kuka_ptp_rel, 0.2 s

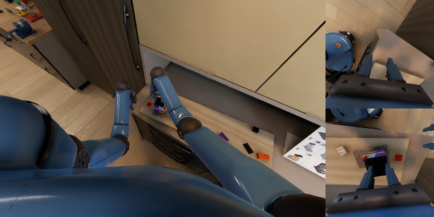R joints -38 45 53 0 -98 41, 557 151 904, 0 0 -100, 6 100 0, 34. L joints 16 13 91 2 -100 -106, 517 332 823, 8 -2 -100, 100 0 8, 41. Torso joints 686. Base. Camera 96 16 1596, 50 12 -86, 23 -97 0

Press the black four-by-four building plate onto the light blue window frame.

R: PTP_REL {A1 -0.01, A2 -0.33, A3 -0.53, A4 0.00, A5 0.85, A6 0.01}
L: PTP_REL {A1 0.01, A2 0.02, A3 -0.05, A4 0.00, A5 0.02, A6 -0.01}
